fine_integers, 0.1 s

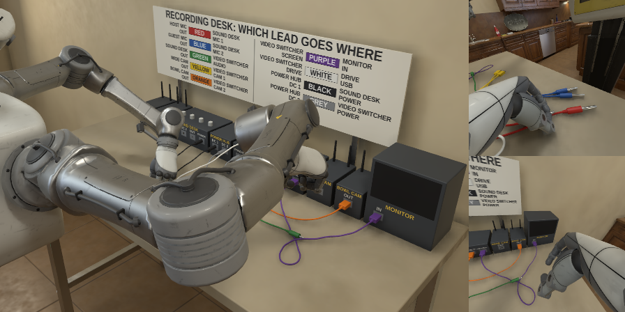R 500 -444 1091, 27 33 -91, 77 -64 0, 10, tips 17 32 122, 18 69 124, 7 47 80, -11 43 71. L 479 65 865, -38 17 -91, 43 90 -1, 0, tips 18 -43 122, 20 -57 123, 7 -49 68, -11 -47 60. Base. Camera -238 -936 1609, 65 60 -45, 68 -73 0
49967,-44425,109148,-26263,-12209,-5828,997,1663,3206,12220,1845,6905,12380,715,4741,7969,-1071,4338,7124,47873,6475,86500,-5955,-26527,-1223,0,1844,-4302,12193,1978,-5734,12268,721,-4857,6774,-1084,-4653,5993,0,0,0

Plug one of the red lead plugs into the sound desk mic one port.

49977,-44405,109154,-26269,-12214,-5823,983,1710,3195,12222,1843,6904,12381,714,4748,7980,-1069,4332,7161,47690,6537,86329,-5932,-26503,-1194,1,2018,-6217,11254,2291,-4022,11185,722,-4834,6792,-1080,-4568,6054,2,1,0
